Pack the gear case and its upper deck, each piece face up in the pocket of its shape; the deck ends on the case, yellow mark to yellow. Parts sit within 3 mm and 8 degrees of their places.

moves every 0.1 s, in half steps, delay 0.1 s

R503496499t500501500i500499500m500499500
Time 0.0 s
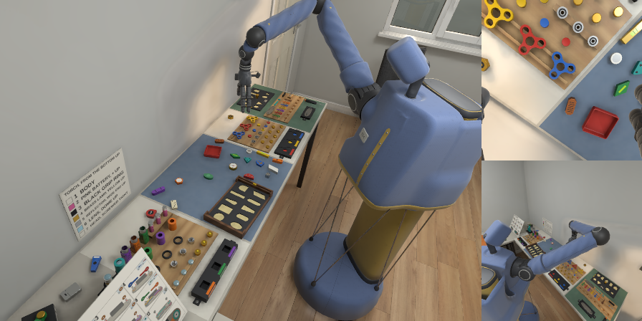C540 R526709627501600500520500402152t500408677i515590678m485590678e616591682

R513498507t500509500i500491500m500491500
R532498518499500502500t500512500i500488500m500488500
R552498533t500511500i500489500m500489500
R565496544t500509499i500490499m500490499
R571496546t500507500i500489500m500489500
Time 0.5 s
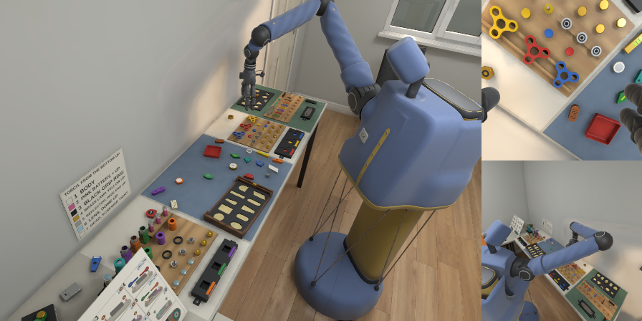C540 R536709634499600500520500402132t500422677i515576679m485576679e627596691

R569496546t500506500i500489500m500489500
R564498542t500506500i500489500m500489500e565518532
R562498541t500507500i500489500m500489500e569480508
R565496544t500507500i500489500m500489500e581446486
R574494550t500508500i500489500m500489500e594426470
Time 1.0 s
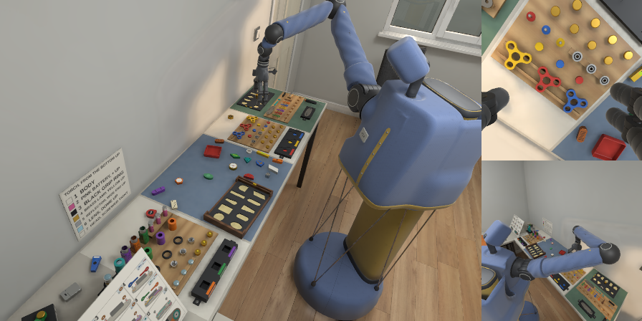C540 R551709645499600499520500402107t500431677i515561678m485561678e643599697

R580494554t500508500i500489500m500489500e601430468
R585496560t500509500i500488500m500488500e602462483
R584498562t500509500i500488500m500488500
R570498553t500509500i500488500m500488500
R553496536t500509500i500488500m500488500
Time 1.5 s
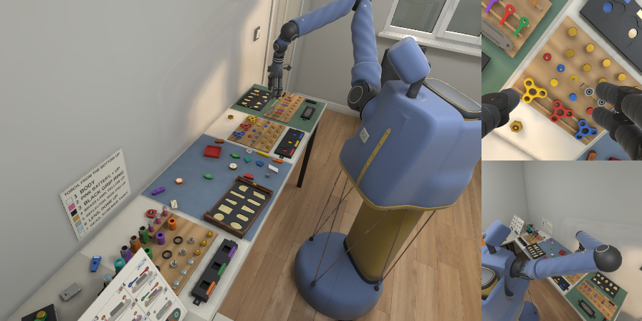C540 R574709661499600499520499402075t500445677i515543678m485543678e675586692

R530496517t500510500i500488500m500488500
R511496504t500511500i500488500m500488500
Rt500512500i500494500m500494500
Rt500512500i500495500m500495500
Rt500513500
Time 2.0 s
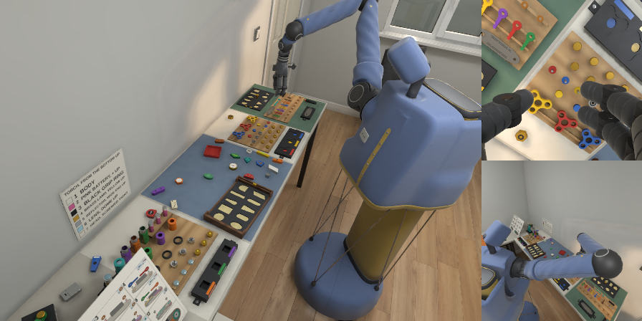C540 R578709664500600500520500402046t500461677i515529678m485529678e679586691

Rt500502499i500497499m500497499
Rt500509497i500491498m500491498
R504494495t500505500i500499500m500499500
Rt500511498i500494499m500494499
Rt500518494i500489496m500489496
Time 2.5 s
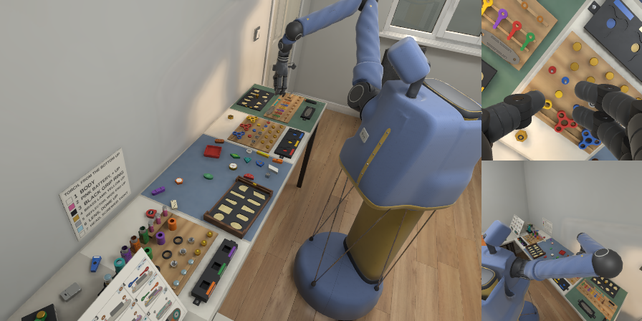C540 R578708663500600500520500402029t500472676i515524678m485524678e679586691

Rt500499501i500503501m500503501
hold
hold
hold
Ri500502500m500502500e496500505
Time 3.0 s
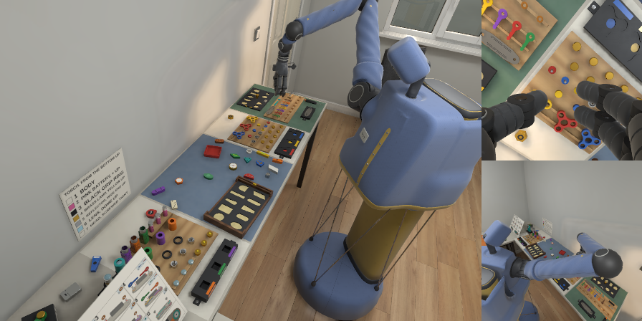C540 R578708663500600500520500402031t500472677i515526678m485526678e679586691

R503498499
Re493496508
Re492494510
Re490490511
Re489490513
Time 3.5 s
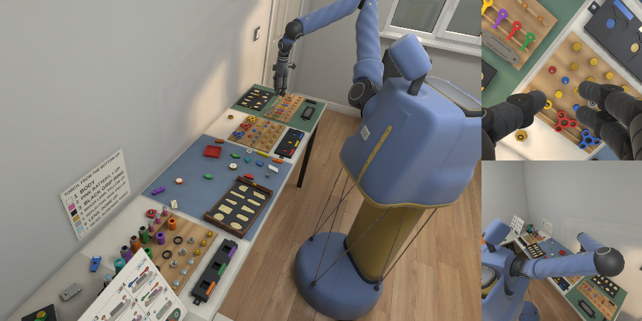C540 R578708663500600500520500402033t500472677i515527678m485527678e678584692

Re489488513
R503498497e486488514
Re486488516
R501498498e484486515
R501498498e484484515
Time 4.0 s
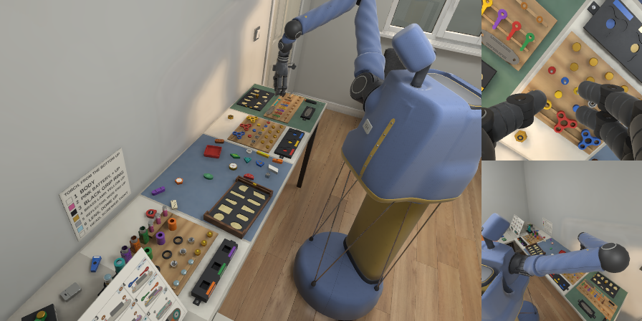C540 R578709663500600500520500402033t500472677i515527678m485527678e675580695

Re484484515
Re484484515
Re484484515
Re482484515
Re482482515
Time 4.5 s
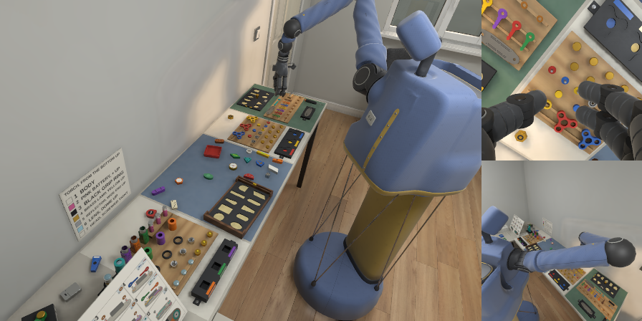C540 R578709663500600500520500402033t500472677i515527678m485527678e669573700

Re482482515
Re482484515
Re483484513
Re483484513
Re483484513
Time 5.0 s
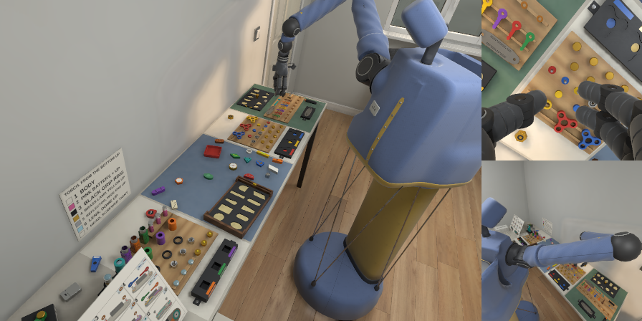C540 R578709663500600500520500402033t500472677i515527678m485527678e665569702

Re483484513
Re481486512
Re481484512
Re481484510
Re486488510
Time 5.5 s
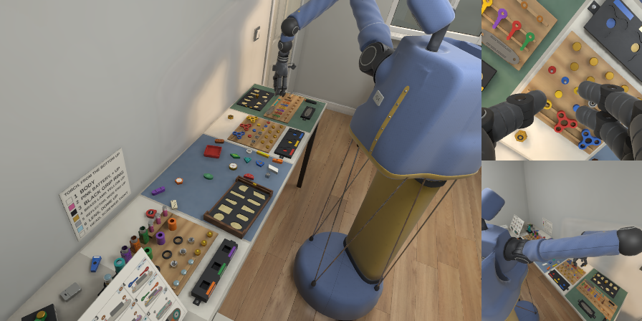C540 R578709663500600500520500402033t500472677i515527678m485527678e659563706

Re488490509
Re489492507
Re492494506
hold
R503494497e495496502
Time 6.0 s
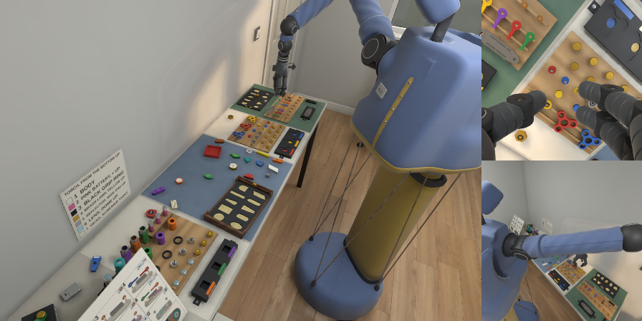C540 R578709664500600500520500402033t500472677i515527678m485527678e657562708

Re495494502
hold
hold
hold
hold
R503500499
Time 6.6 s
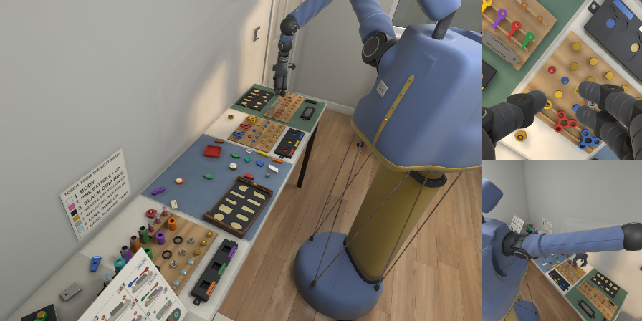C540 R578709663500600500520500402033t500472677i515527678m485527678e656561708

R497516501
R492538504
R485570507
R476590508
R459592490
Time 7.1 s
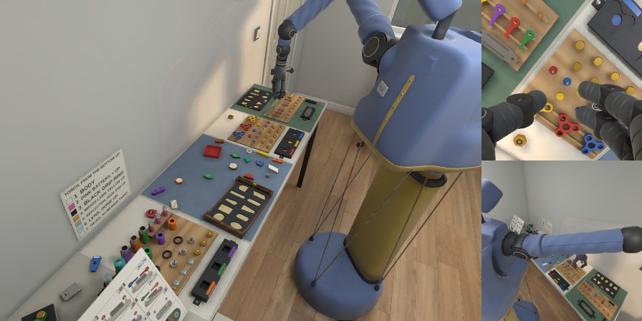C540 R576717665500600500520500402033t500472677i515527678m485527678e651568710

R444580467
R440556449
R441530439
R440516436
R443512435
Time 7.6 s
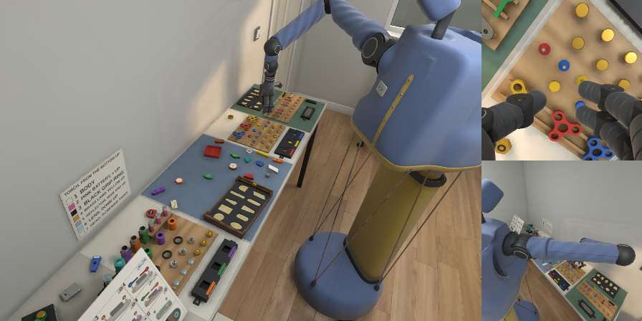C540 R560737655500600499520499402033t500472677i515527678m485527678e636608715

R444508436
R447506434
R459504447
R475500462e465550479
R485498471e471510487
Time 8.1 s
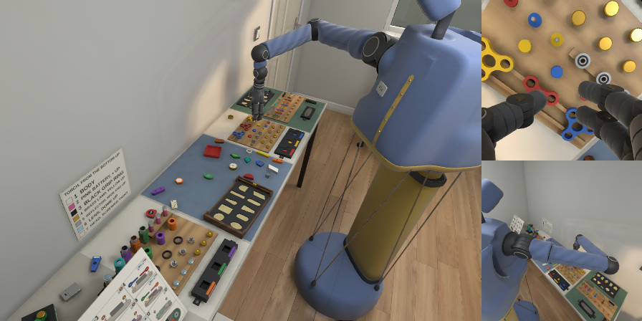C540 R547740641500600499520499402033t500472677i515527678m485527678e626635710

R484496473e472498490
R484496473e469500487
R484498473e471500487
R484498473e472500488
R484498473e472498488
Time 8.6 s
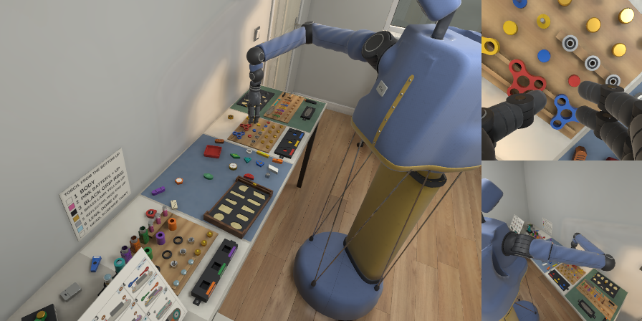C540 R541740633500600500520500402033t500472677i515527678m485527678e616637706

R482496468e466498483
R481496459e462498482
R478496454e457500478
R476496453e454500475
R476496453e452500472
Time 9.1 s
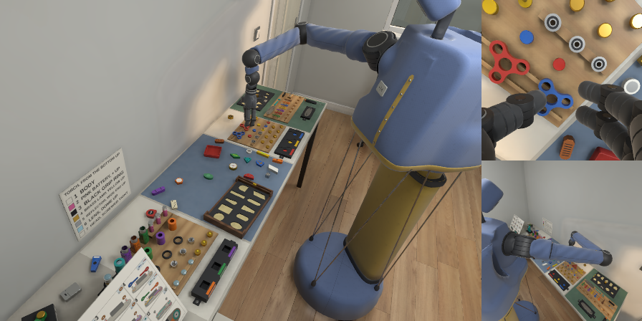C540 R535740624500600500520500402033t500472677i515527678m485527678e604637701

R470496442e446500468
R461498425e429498456
R461496425e429494454
R470496441e444490461
R486496463e469492478
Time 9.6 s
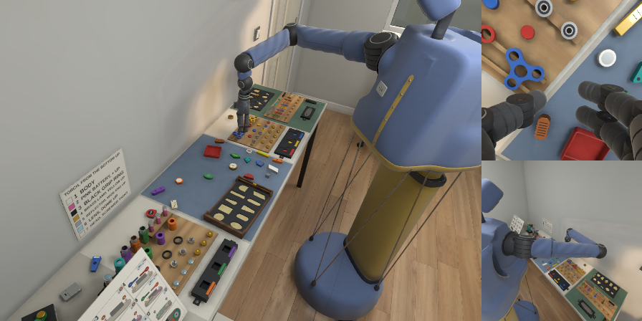C540 R526740609500600500520500402033t500472677i515527678m485527678e590637692

R496496486
hold
hold
hold
R484504503500502500500e493494495
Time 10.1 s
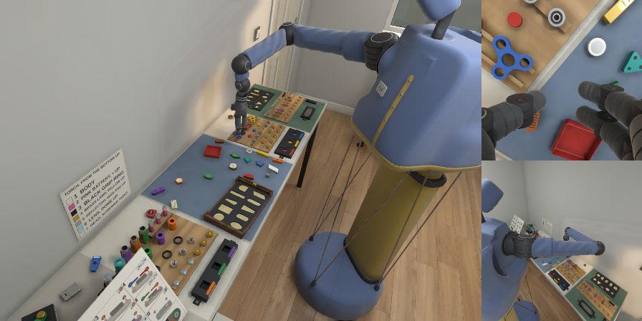C540 R524740604500600500520500402033t500472677i515527678m485527678e585636689

R464512511500506500500e484484490
R442526520500512500500e476474485
R427538527500518500500e468470478
R422546529502522501500e467488473
R429548528501520503500e471510473
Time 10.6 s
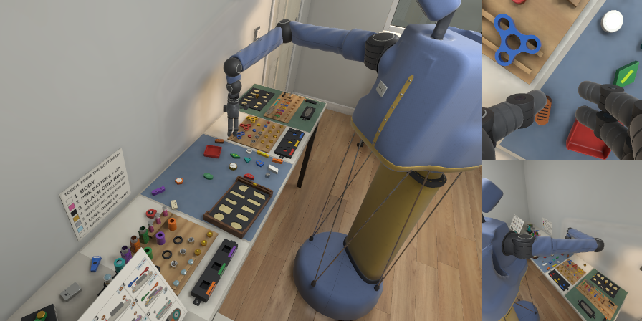C540 R510748609501600500510500400033t500472677i515527678m485527678e578630684

R448542522
R466528513501504503500
R483512505
hold
R503496499499500502500
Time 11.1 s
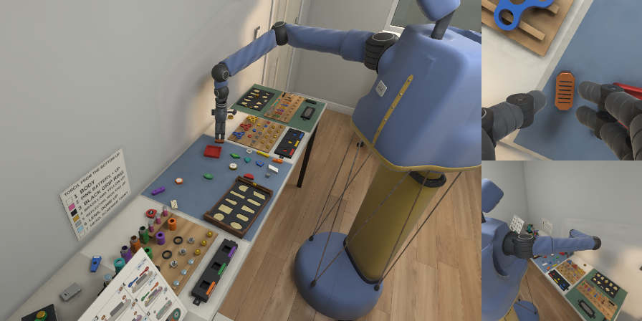C540 R499756614501600500502500400033t500472677i515527678m485527678e574633680

hold
R503500499
R501510496
R500522494
R501526492
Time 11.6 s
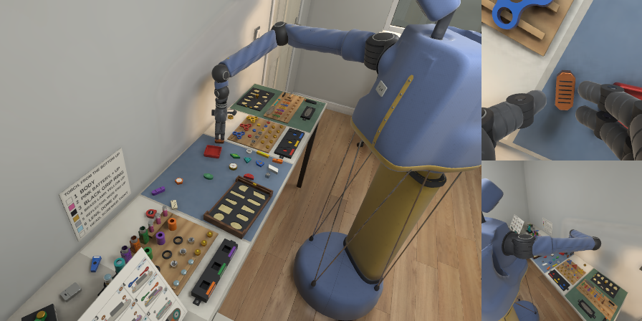C540 R499758614500600500502500400033t500472677i515527678m485527678e574634680

R502524494500502500500
R503520497
R503516499
R503512499
R503508499
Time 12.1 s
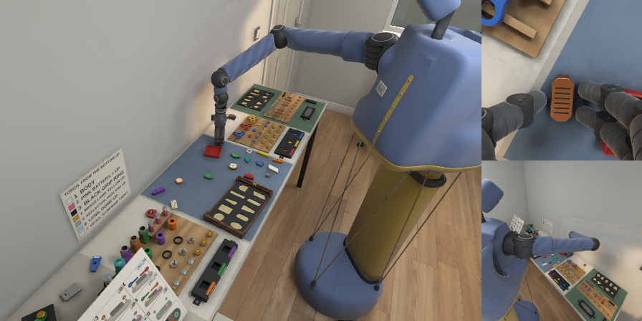C540 R499765613501600500501500400033t500472677i515527678m485527678e573637678

hold
hold
R503498499
R503494499t500504500i500496500m500496500
Rt500505500i500495500m500495500
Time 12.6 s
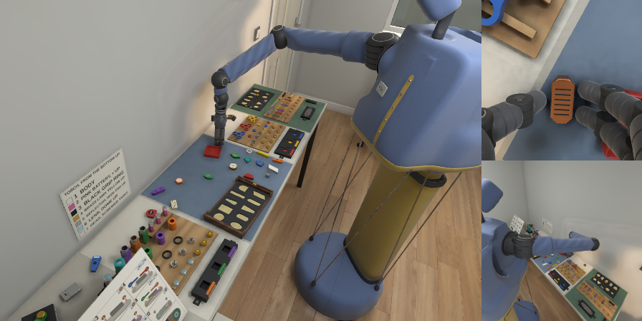C540 R499765613500600500501500400033t500471677i515527678m485527678e573637678

R503494497t500505500i500495500m500495500
Rt500505500i500495500m500495500
Rt500505500i500495500m500495500
Rt500501500i500499500m500499500
Rt500503499i500498499m500498499
Rt500506497i500496498m500496498
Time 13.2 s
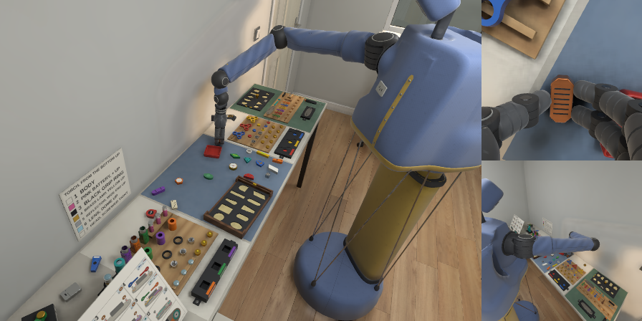C540 R499765613500600500501500400023t500477677i515522679m485522679e573637678

hold
Rt500506498i500495499m500495499
hold
hold
R503480492
R507464481
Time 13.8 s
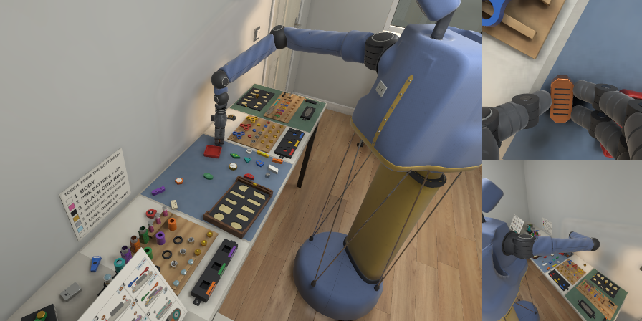C540 R499765613500600500501500400021t500477677i515521678m485521678e573637678

R513454452
R519454422500504500500e475492476
R524466396500508500500e460498458
R529478383502510501500e453504447
R530486381500512500500e446492438
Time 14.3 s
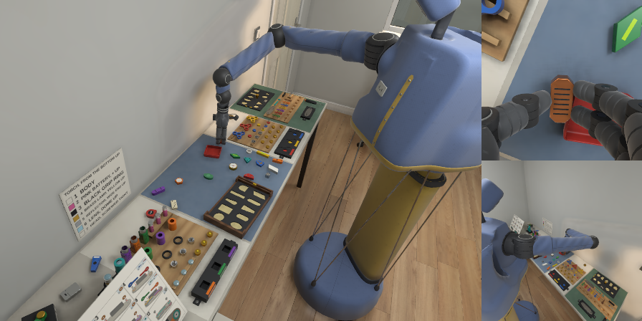C540 R502755597500600500498500400021t500477677i515521678m485521678e569635674

R530488381500514500500e443484433
R529488383500516500500e443478429
R532488382499516497500e446486426
R529486383499516497500e446480419
R529488383500518500500e449480418
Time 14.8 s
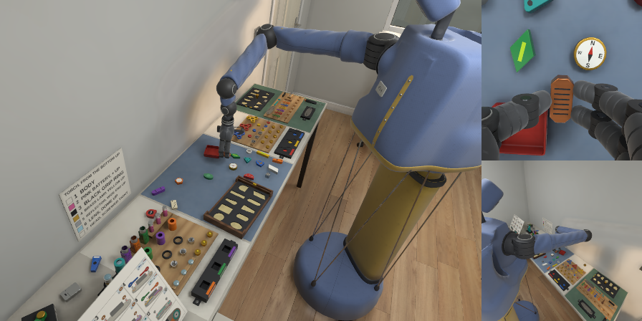C540 R509753566500600500485500401021t500477677i515521678m485521678e553631656

R529488383500518500500e454494416
R531490384498518499500e457494412
R529490383498518499500e456484402
R529492383500518500500e460494397
R530494381500518500500e468514399
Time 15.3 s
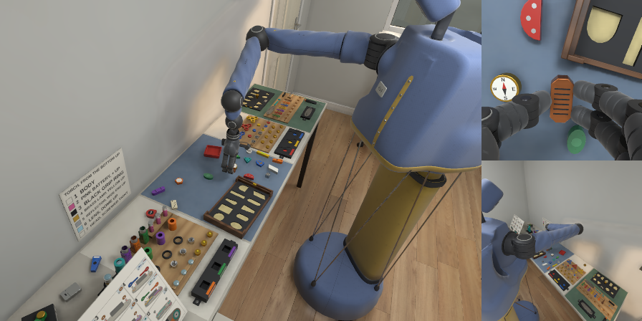C540 R515751534500600500468500405021t500477677i515521678m485521678e540626631

R530498381498516499500e470500394
R531500384498516499500e472484388
R529500383499514502500e478496388
R529502383499512502500e486516391
R529504383498510499500e491518395
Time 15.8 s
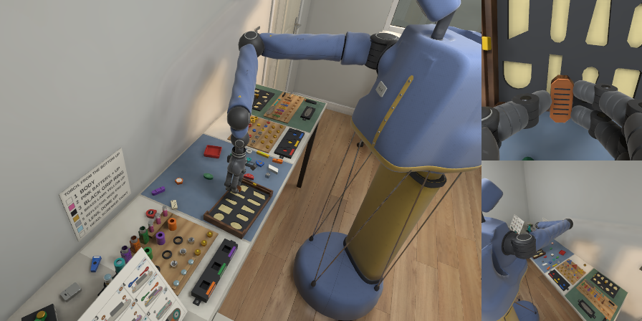C540 R523752499500600501453501412021t500477677i515521678m485521679e530626595

R528502391498506499500e496520399
R526502403e500522411
R518502426e501512430
R514502450e502510452
R509498476
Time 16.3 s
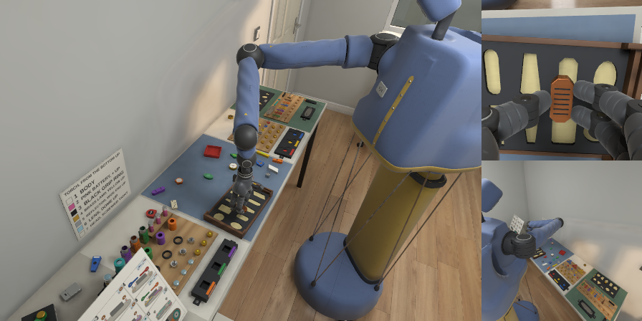C540 R528753475501600500450501414021t500477677i515521678m485521679e530629576

hold
hold
hold
R504512499
R508524501500502500500
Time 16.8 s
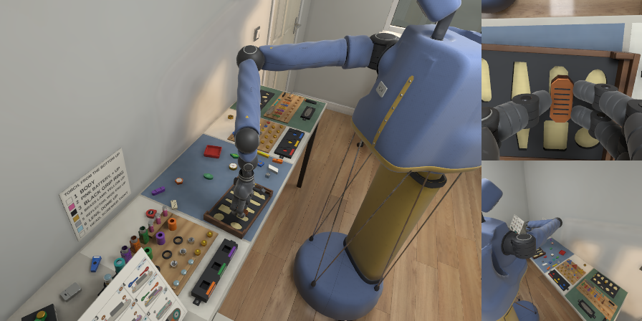C540 R529753472500600500450500413021t500477677i515521678m485521679e530630573

R510528501
R506522502
R504518501
R503512499
R503508499501500503500
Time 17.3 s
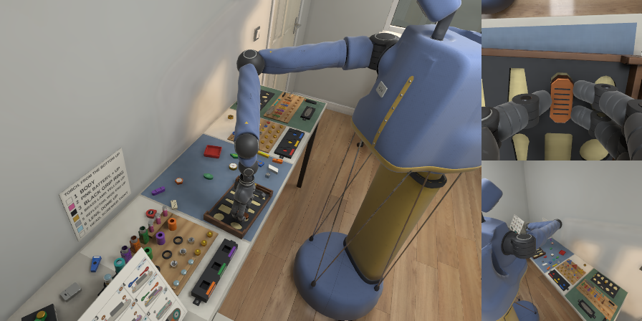C540 R530760473501600500449500414021t500477677i515521678m485521679e531635573

R503508499t500504499i500496499m500496499
Rt500501500i500499500m500499500
Rt500499500i500501500m500501500
Rt500498500i500503500m500502500
Rt500496500i500504500m500504500
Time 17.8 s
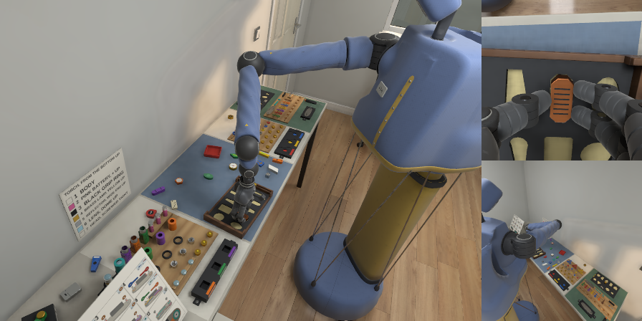C540 R530762473500600500449500414022t500477677i515521678m485522679e531635572

Rt500495500i500505500m500505500
Rt500494500i500506500m500506500
R503500499t500495500m500505500
Rt500495500i500504500m500505500
Rt500496500i500503500
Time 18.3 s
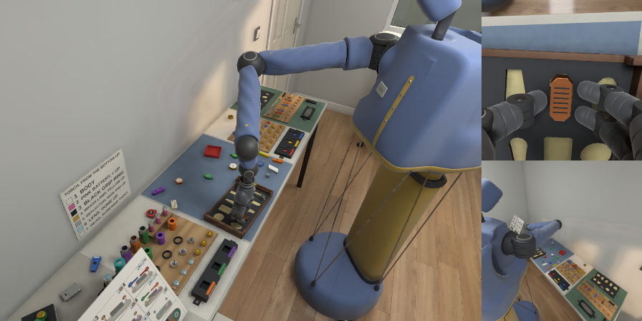C540 R530762473500600500449500414033t500471676i515527678m485527678e531635572

Rt500497501
Rt500501500i500500501m500499500
Rt500505499i500496499m500496499
Rm500495499
Ri500496499
R503496499
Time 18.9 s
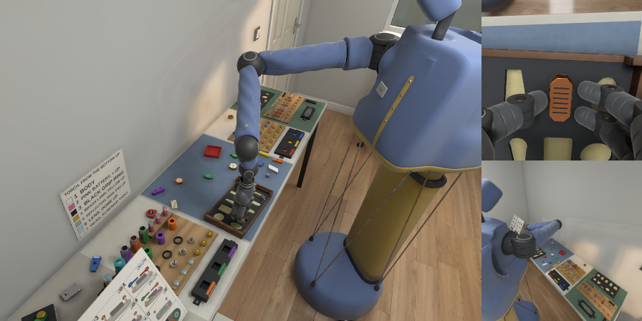C540 R530762473500600500449500414029t500474675i515526677m485525677e531636572

R502478501t500498500i500501500m500502500
R498462506500498500500t500492501i500507501m500508501
R480460531500488500500t500488501i500512501m500512501e494468534
R462472559500476500500t500489501m500511501e494462553
R450480574500460500500
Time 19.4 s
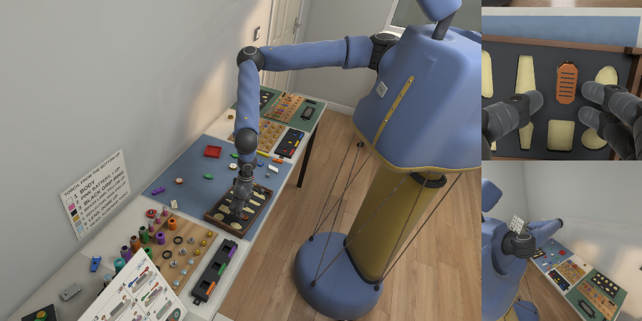C540 R527756478500600500454500411044t500466676i515533678m485532678e530631576

R450484576501446498500
R454486571503436499500
R456486565502432501500
R458488564502432501500e502466543
R459488562500430500500e502462541
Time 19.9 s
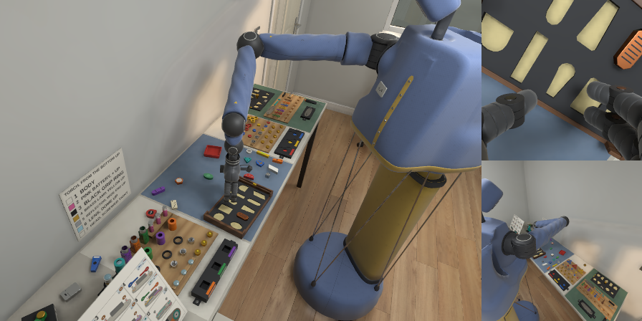C540 R514752497500600500507500400053t500461676i515537678m485537678e530621592

R459492562500430500500
R458496564500430500500
R458500564502430501500e503472533
R456500565501430503500e505468527
R455504567499434502500
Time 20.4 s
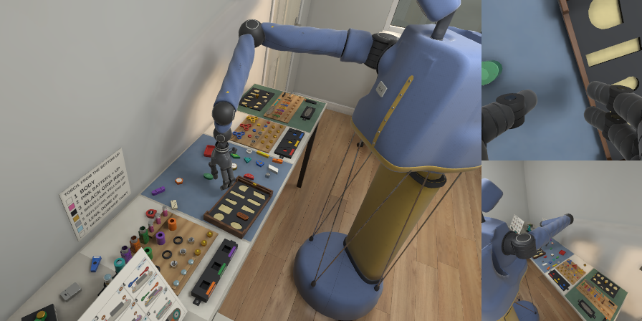C540 R501752517500600500571500430053t500461676i515537678m485537678e531610605

R454508571500440500500
R452512574502452501500
R454512571501464503500
R463510557499482502500
R476506538500494500500e503500516
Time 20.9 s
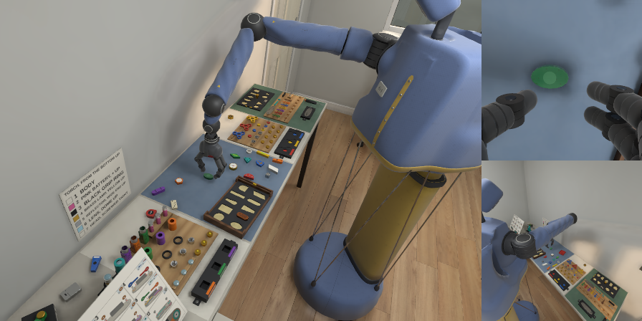C540 R490755534500600500593500462053t500461676i515537678m485537678e533607612

R489500519
hold
hold
R503498497
R503500499
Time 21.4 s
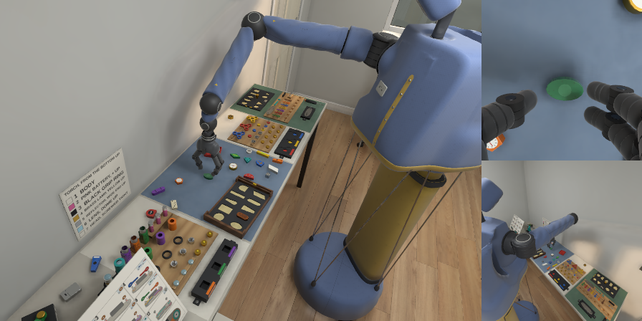C540 R487756538500600500593500463053t500461676i515537678m485537678e534607615

R503510499500502500500
R503522499
R503526497
R503522497501502503500
R503520499
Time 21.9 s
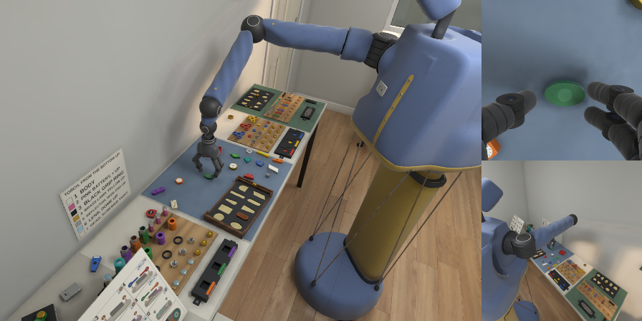C540 R487761538500600500592500462053t500461676i515537678m485537678e533610614

R503516499500502500500t500504500i500496500m500496500
R503510499i500495500m500495500
R503506499t500505500i500495500m500495500
Rt500505500i500495500m500495500
R503500499t500504500i500495500m500495500
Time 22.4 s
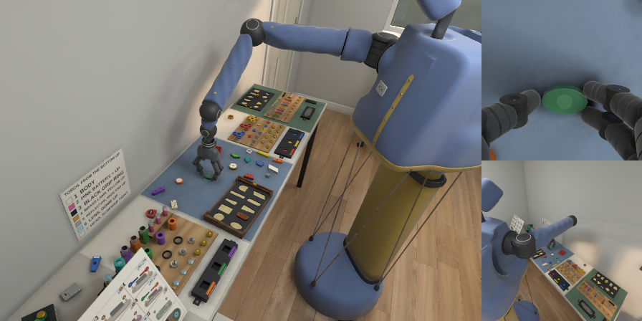C540 R487765538500600500592500461043t500466677i515532678m485532678e533613613

Rt500499500i500499500m500499500
Rt500502499i500498499m500498499
Rt500505499i500497499m500497499
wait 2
Ri500496499m500497499
R505490493
R509476486
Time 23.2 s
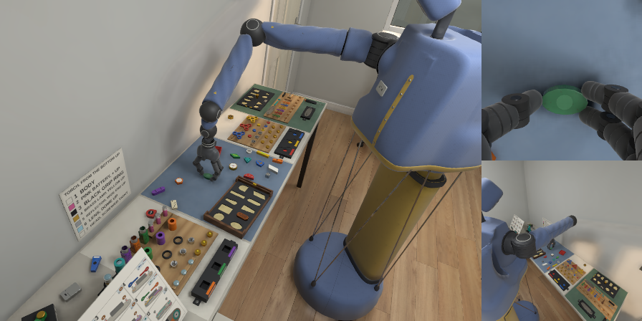C540 R488765538500600500592500461041t500467676i515531678m485531678e533614613

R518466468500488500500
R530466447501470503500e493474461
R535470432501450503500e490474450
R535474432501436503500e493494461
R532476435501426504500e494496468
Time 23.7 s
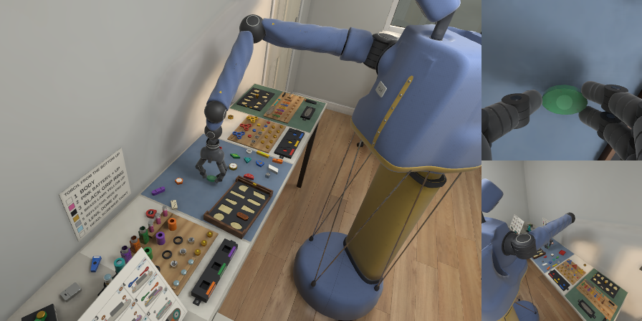C540 R493758526499600500599501487041t500467677i515531678m485531678e532608607

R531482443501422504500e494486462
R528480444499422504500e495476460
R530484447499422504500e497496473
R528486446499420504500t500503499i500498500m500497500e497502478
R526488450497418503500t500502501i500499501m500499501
